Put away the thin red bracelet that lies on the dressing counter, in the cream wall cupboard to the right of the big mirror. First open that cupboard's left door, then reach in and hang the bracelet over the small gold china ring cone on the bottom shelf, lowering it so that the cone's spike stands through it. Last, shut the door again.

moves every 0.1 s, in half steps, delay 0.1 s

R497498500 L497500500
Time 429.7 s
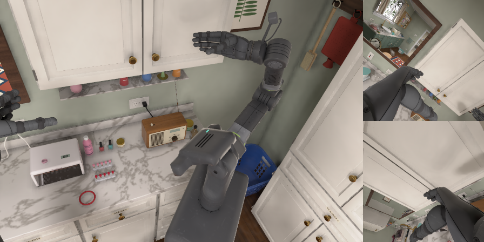C544 R525593435404508472473512595096t515488623i521606624m504606625r487607622l472604602e601653457 L434593350554517583584502445096t515512623i521394624m504394625r487393622l472396602e433664285

Rm500498500
Ri498500500m500481499r500489501l500498501
Ri496500500m500456485r500458494l502476507
Ri495500500m502444462r502436467l506446496
Ri496500500m502457456r503447447l507438468
Rm502480467r502475452l504460454
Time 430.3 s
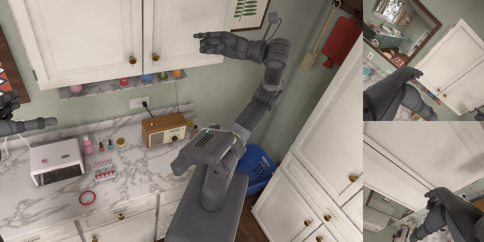C544 R525593435404508472473512595077t515488623i517605624m505554601r488552605l475565607e601653457 L434593350554517583584502445096t515512623i521394624m504394625r487393622l472396602e433664285

Rl502486464
Rm500498493r500500493
Ri500497501m500500495r500500497l501501493
R496508501504500499500t500506501i500489501
R496522508512500499500t500511502i500484500
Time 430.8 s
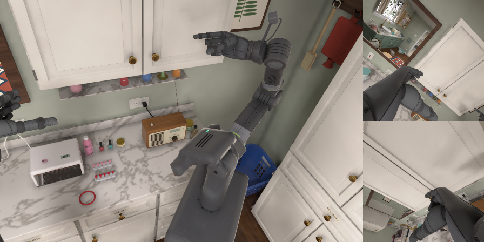C544 R525593435404509472473512596069t515489623i515601625m506543574r490540566l479539560e601654457 L434593350554517583584502445096t515512623i521394624m504394625r487393622l472396602e433664285

R491550522526498498500t500512501i500486496
R486578538542496499500t500511500i500488489
R475598546553494498500t500510494i501489484
R464604552558494497500t500511487i500496492
R448598551561492495500t500511483i500497492
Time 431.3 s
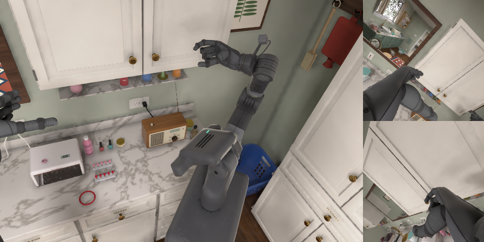C544 R522612444406519473469479593039t516508620i516579611m506544574r490540566l479539559e583676472 L434593350554517583584502445096t515512623i521394624m504394625r487393622l472396602e433664285

R436588548560490493500t501509495i500497498
R421576544561490492500t500509501i501489494m500500497r500501498l500500498e372612513
R411562541561490492500t500501497i500500499m501500500r500500501l500499500
R401546538561490492500t500504495i501498499m501500500r501500500
R391530534561492492500t500497495i499506501m500500502r500500501l500500501
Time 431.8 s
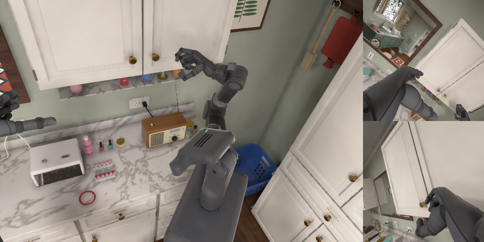C544 R505629455409535478461443572026t516518611i516574607m506543573r490540565l478539559e557698477 L433593350554517583584502445096t515512623i521394624m504394625r487393622l472396602e433664285

R385514526562498494500t500498498
R383500520562506496500
R393492510560514500500
R405486503557524503500t500499499
R423486497554530502500e500464510
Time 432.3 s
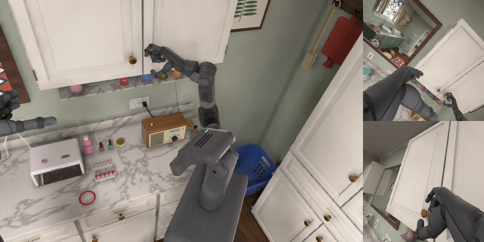C544 R476632462411544506460415534031t516516607i516579607m506544574r490540566l478539559e552702476 L433593351554517583584502445096t515512623i521394624m504394625r487393622l472396602e433664285

R441486494551536505500 L501498494
R455490493546540505500
R464494492546544505500
R472498493542546503500
R480500493541546502500
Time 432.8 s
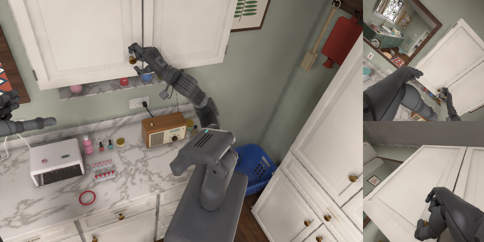C544 R465630463418533546469406512031t516516607i516579607m506544574r490540566l478539559e548696477 L433593350554517583584502445096t515512623i521394624m504394625r487393622l472396602e433664285

R487502492540548503500
R492506493540548503500
R495508494538550501500
R498510494537550500500
R501510494536552498500
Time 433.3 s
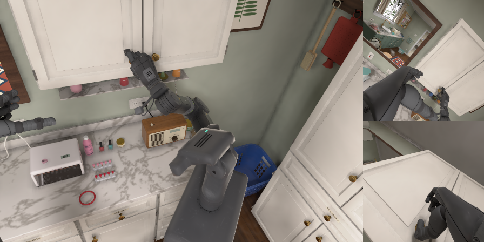C544 R463631463447509584470405491031t516516607i516579607m506544574r490540566l478539559e534697475 L433593350554517583584502445096t515512623i521394624m504394625r487393622l472396602e433664285

R502512496536552498500
R504514499535552497500
R507516500533552498500
R510518500532554496500e488508494
R512518499532554496500
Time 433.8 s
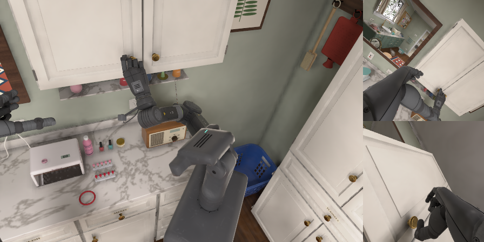C544 R465635463488483598460411479031t516516607i516579607m506544574r490540566l478539559e527701472 L433593350554517583584502445096t515512623i521394624m504394625r487393622l472396602e433664285

R513516500529550496500
R513516500525544497500
R510512500518534497500
R507508500513524498500
hold
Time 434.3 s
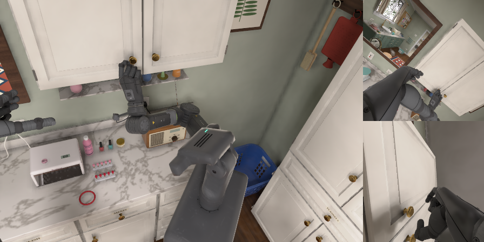C544 R468638463519464592450416478031t516516607i516579607m506544574r490540566l478539559e527703471 L433593350554517583584501445096t515512623i521394624m504394625r487393622l472396602e433664285

R504500499503506500500
hold
R503498498500500500500
hold
R504496502
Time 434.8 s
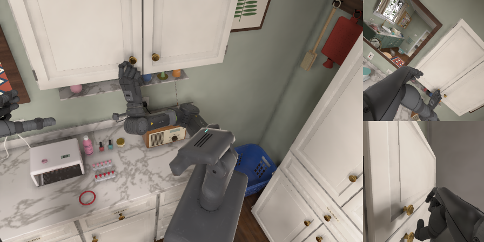C544 R469638463521463591450417478031t516516607i516579607m506544574r490540566l478539559e527703471 L433593350554517583584502445096t515512623i521394624m504394625r487393622l472396602e433664285

R504494515t500503500i500497500m500500499
R501492529t500502499i500498500m501500500
R500488547t500503499i500497499m500500499
R499486556t500500499i500499500m500500501e534484515
R497488552t500499500e527482513
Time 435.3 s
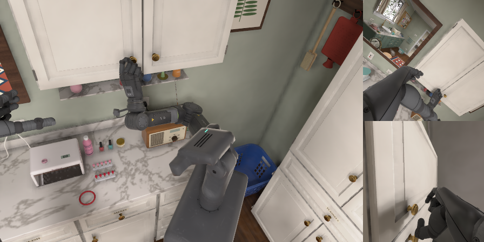C544 R468636471521463591450416478027t516518606i516576607m506544574r490540566l478539559e532701473 L433593350554517583584502445096t515512623i521394624m504394625r487393622l472396602e433664285

R494494542t500503500i500497500
R492496526t501509500i501492500
R495498516t501512500i501488500
Ri501489500
Rt501503500i501495500
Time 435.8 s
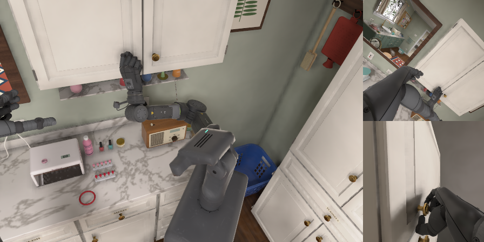C544 R467635477521463591450416477015t517526607i517567608m506543574r490540566l478539559e534699474 L433593350554517583584502445096t515512623i521394624m504394625r487393622l472396602e433664285

Rt500497499i501497498m500501500
Rt500504497i502492495m500500497r500500498l501500498
Rt501511495i503486492r500500497
R498500501t501513495m500500497l501501497
R502502493500504500500t502516494i503483492m500500497r500500497
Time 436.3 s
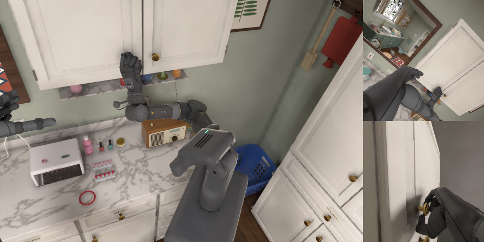C544 R467635478521463591450416478013t517526605i519564607m506544571r490540563l479539557e534699474 L433593350554517583584502445096t515512623i521394624m504394625r487393622l472396602e433664285

R505502479500508497500m500500497r500500497l501500498
R513500450502516496500t501516495i501484492m500500497l500500498
R519498418504524495500t501514495i499487494m500500497r500500497l500500498
R522498389502532493500t500512496i498489495m500500497l500500498
R515498376501538492500t500510496i496491495m500500497r500501497l500501498e407508462 L500498490
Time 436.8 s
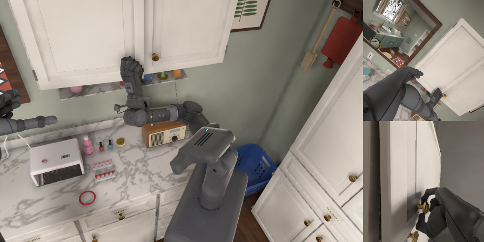C544 R472635466534462586445418485006t517530607i526557607m506545566r490540559l479540554e526701472 L433593351554517583584502445096t515512623i521394624m504394625r487393622l472396602e433664285

R506502374501540492500t501506496i494494496m500500497l500501498e399508451 L498500497
R501500377501540492500t504503497i499496498m500500497r500501498l500501498e394522434
R494502378501540492500t502502496i499499499r500501498l500501498e391542414
R485504379498542491500t499504498i499497500m500500501l500501499e394540404
R478504379498542491500t499503498m500499502r500501501l501500501e403508410 L499498498
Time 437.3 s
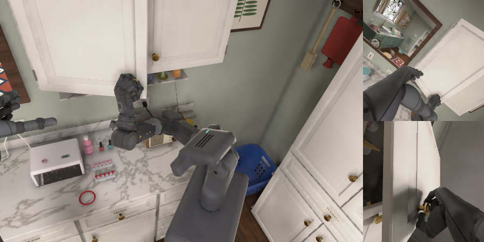C544 R474635439554458573439421500005t519531607i519556607m507546562r490542557l478541551e507705460 L433593350554517583584502445096t515512623i521394624m504394625r487393622l472396602e433664285

R472504381498542491500t499502499i500498500m499499504r500500503l501499502e412484416
R464502385498542491500t499503498m499499505r500500504l501498503e421476417
R457502388497544492500m499499506r500499504l500499503
R449502391497544492500i500497499l500499503
R443502396497542492500m500500506r500499503l500500503
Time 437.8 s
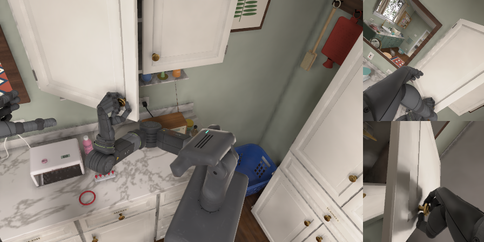C544 R466635408574455550438425525004t519531609i519557609m506543566r490541561l478540555e483703435 L433593350554517583584502445096t515512623i521394624m504394625r487393622l472396602e433663285

R436502400497540492500e450474403 L498500504
R432502408495540494500t498502498i500498498r500500502e455454409
R437500425495536494500t498498499i500503498l500500501e463438423
R447500445495532496500t498494498i499512498m499501505r500500502l500500501e473436440
R462500466495522496500t497490498i498515498l500500502e484454455
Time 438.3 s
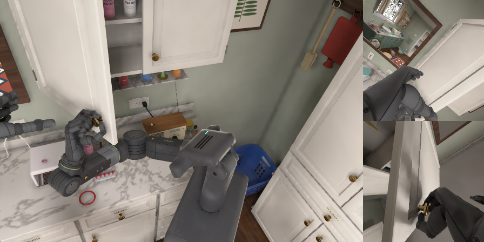C544 R452635385583452528444429543009t518528608i518561610m507543569r490541564l478540558e474693415 L433593349554517583584502445096t515512623i521394624m504394625r487393622l472396602e433663285

R477500482496514498500t498491499i498515498m499501505r500500502e489468468
R492498493497508500500t498492500i498510498m500500503
R502498496t499496499i499504499m500500503l501499501
Rt500499499i500500499
R506498498t500501499i500498500m500500501
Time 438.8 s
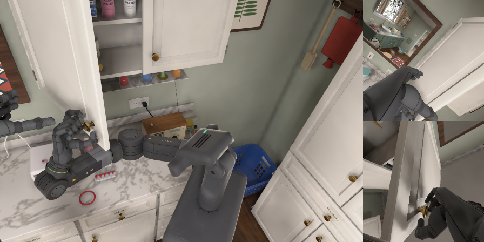C544 R449635383584452523447430548027t516518607i516576607m506543574r490541566l479539560e472689411 L433593350554517583584501445096t515512623i521394624m504394625r487393622l472396602e432663285

hold
Rt500501500m500500499 L502498503
hold
R505498504
R506496505
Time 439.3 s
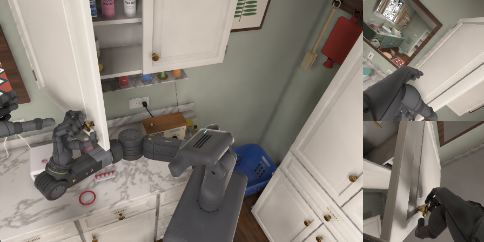C544 R449635383584452523447430548025t516519606i516574607m506543574r490541566l479539560e472689411 L433593350554517583584502445096t515512623i521394624m504394625r487393622l472396602e433663285

hold
hold
hold
R498498494
R489498486500498500500
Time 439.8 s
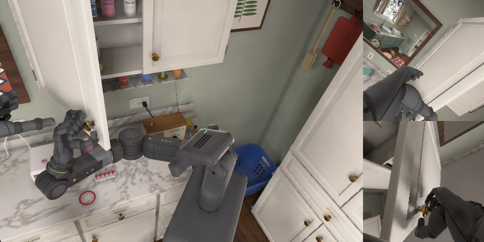C544 R449635383584452523447430548025t516519606i516574607m506543574r490541566l479539560e472689411 L433593350554517583584502445096t515512623i521394624m504394625r487393622l472396602e433663285

R477494475502494499500
R467486469504486499500t500502500i500498500
R464474475507468500500t501508500i501492500e495470459
R465464483511450502500i500497500
R471464494512440503500t501504499i501496499m500500499r500500499l500500499
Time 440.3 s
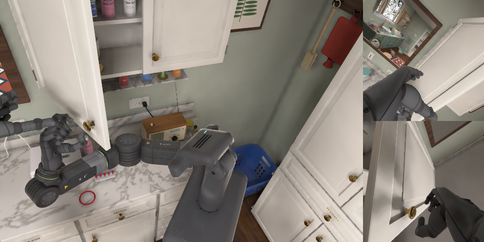C544 R441631377579450536439428534017t517525606i517569607m506543574r490541566l479539560e471684402 L432593350554517583584502445096t515512623i521394624m504394625r487393622l472396602e433663285

R474474499512438506500t500498500i500498500m501500500r500499500l499500500e501484502 L505498504
R480490503512438509500t501500500i500496500m500500501l499500500e499488508
R484504505510440513500t500501501i500496501m500500501l500500501e501498514
R490524507506438515500t500503500i500496500l501500500
R496536508503438518500t500504500i500497500
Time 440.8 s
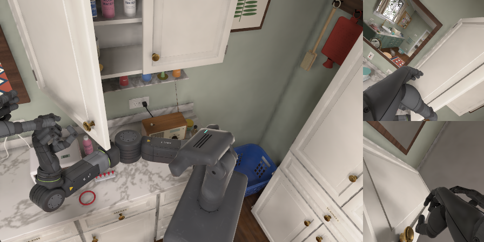C544 R434630378555451567438422494013t517526607i517565608m506543574r490540566l479539560e471684405 L433593350554517583584502445096t515512623i521394624m504394625r487393622l472396602e433663285

R501556512499438516500t500502499
R504570515495440514500t500507497i501493497m500500498r500501498l500500498
R509592518491440512500t501500500i500499500m500501500r500501500l499500500
R511608522487440510500t500501500i500498500l500501500
R512624523481444504500t500499502i499503502m500500501l500500501
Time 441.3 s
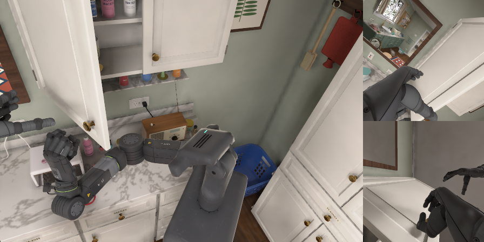C544 R433649383519459589456415470008t518530605i518562607m506544574r491541565l478539559e474699413 L433593350554517583584502445096t515512623i521394624m504394625r487393622l472396602e433663285

R513630525474448499500
R512634523469454495500
R509634523464460492500i500501500e558622502
R507632522459464488500e579644479
R507632522455468486500e601654462
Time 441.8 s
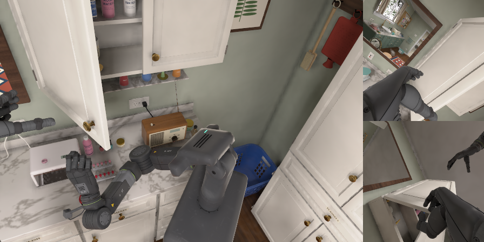C544 R433683388481485597463410479008t517531607i518563608m506543574r491541566l479539560e487727415 L433593350554517583584502445096t515512623i521394624m504394625r487393622l472396602e433664285

R505628524454470485500e600622463
R504628522450474483500e585586477
R499622523446476481500e567558490
R498618521443478480500e558544494
R495610521443480480500e553538498
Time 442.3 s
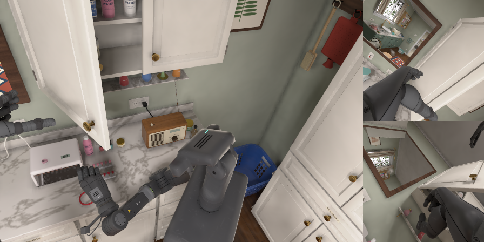C544 R432715393460530587451413508008t517531607i518564608m506543574r491541566l479539560e507748410 L433593350554517583584502445096t515512623i521394624m504394625r487393622l472396602e433663285

R495606521443482480500e552532499
R493600520441486481500e549528499
R492596519441486481500e540520507
R492594519441488481500e534516512
R490590520441490481500e534514512
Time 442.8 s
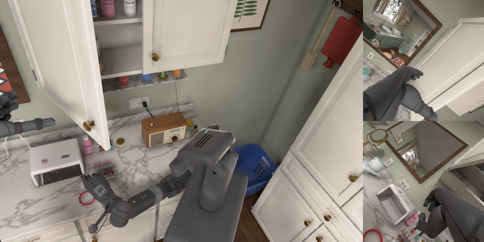C544 R430742397459572556436434539008t517531607i518564608m506543574r491541566l479539560e518754412 L433593350554517583584502445096t515512623i521394624m504394625r487393622l472396602e433664285

R490588520438492481500e534514505
R488586521438494481500e532510509
R487586520440494482500e517500532
R487582520441496484500e506488555
R490580517449498485500e505486556
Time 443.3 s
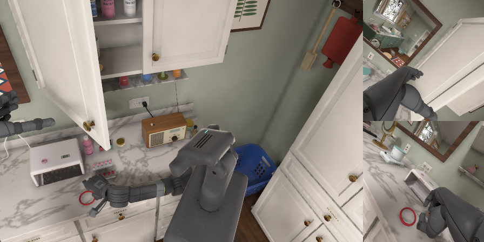C544 R427765399471595511426470560008t517531607i518564608m506543574r491541566l479539560e523755418 L433593350554517583584502445096t515512623i521394624m504394625r487393622l472396602e433664285

R492576513459500488500e510490537
R496570505477500492500e514500515
R497562502
R500546497
R500528497
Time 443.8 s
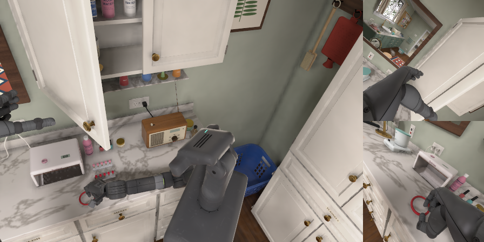C544 R425781400477597493424487564008t517531607i518564608m506543574r491541566l479539560e526755422 L433593350554517583584502445096t515512623i521394624m504394625r487393622l472396602e433664285

R502512499
hold
hold
hold
hold
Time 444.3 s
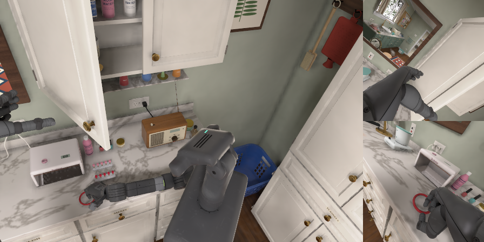C544 R425783400477597493424486564008t517531607i518564608m506543574r491541566l479539560e526755421 L433593350554517583584502445096t515512623i521394624m504394625r487393622l472396602e433664285

hold
R502496499
hold
hold
hold
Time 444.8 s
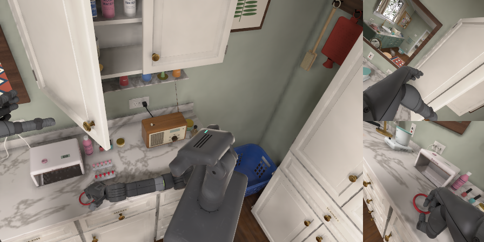C544 R425783400477597493424486564008t517531607i518564608m506543574r491541566l479539560e526755421 L433593350554517583584502445096t515512623i521394624m504394625r487393622l472396602e433664285

hold
R500502500
R497506500
R497510500
R500510500
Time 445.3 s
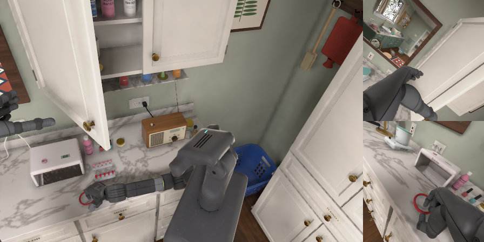C544 R425784400477597493424486564008t517531607i518564608m506543574r491541566l479539560e526755421 L433593350554517583584502445096t515512623i521394624m504394625r487393622l472396602e433664285

R503512500
R503512500
R503512500
R503510500
R501498502
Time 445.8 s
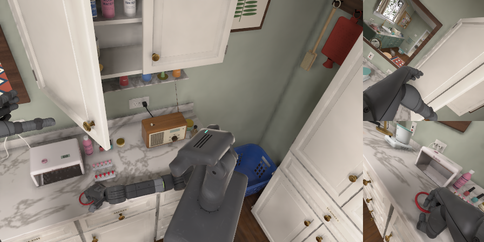C544 R424787399476597493424486564008t517531606i518564608m506543574r491541566l479539560e526755420 L433593350554517583584502445096t515512623i521394624m504394625r487393622l472396602e433664285

R501496502
Rt500498501
Rt500499500
hold
hold
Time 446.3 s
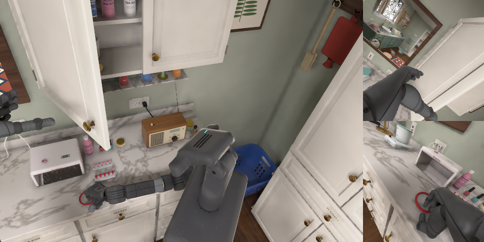C544 R424786400477597493424486564009t517530606i518564608m506543574r491541566l479539560e526755420 L433593350554517583584502445096t515512623i521394624m504394625r487393622l472396602e433664285

R503500500
Rt500503500i500497500
Rt500505500i500495500
hold
R501500502i501495500
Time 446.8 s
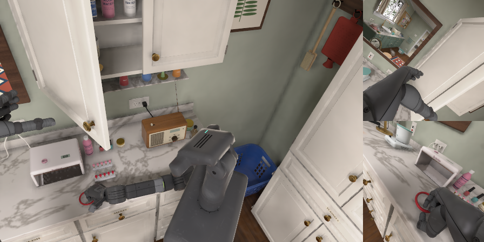C544 R424787399477597493424486564003t517534606i518560608m506543574r491541566l479539560e527755420 L433593350554517583584502445096t515512623i521394624m504394625r487393622l472396602e433664285

Ri501495500
Rt500501500i501495500
Rt500502501i500495500
Rt500502500i500495499
Rt500499500i500498499
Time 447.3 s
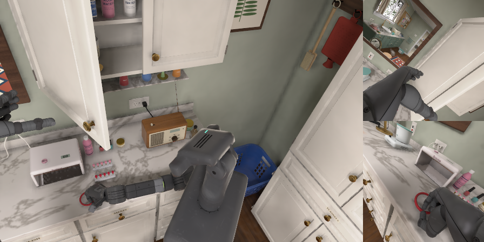C544 R424787400477597493424486564000t518536607i519554609m506543574r491541566l479539560e526755420 L433593350554517583584502445096t515512623i521394624m504394625r487393622l472396602e433664285

Rt500503498i501496497m500500498r500500499l500500499
Rt500503497i501495496m500500497r499500497l501500497
Rt500506498i501494497m500500497
Rt500506497m500500497r500500497
Rt500505498m500500497r500500497l501500498
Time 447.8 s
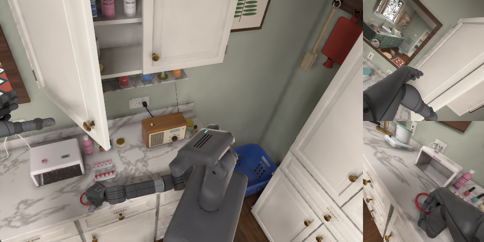C544 R424787400477597493424486564000t518536606i519554608m506543571r490541563l479539557e526755420 L433593350554517583584502445096t515512623i521394624m504394625r487393622l472396602e433664285

Rt500504499i501496498m500500497l501500498
Rm500500497r500500497l500500498
R503496500m500500497r500500497l500500498
R503494500m500500497l500501498
R501486502
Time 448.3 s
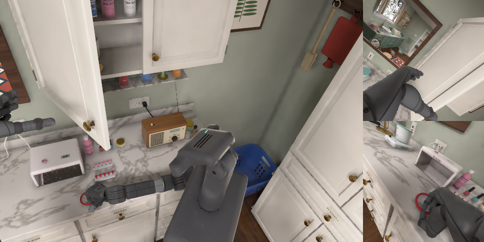C544 R425786400477597493424486564000t518536606i519554609m506543566r490540559l479539554e527755420 L433593350554517583584502445096t515512623i521394624m504394625r487393622l472396602e433664285

R501476502t500503498m500501498r500501499l500501499
R501466502
R503462500
R513454500508508507500r499501499l500501499
R531444502522520519500
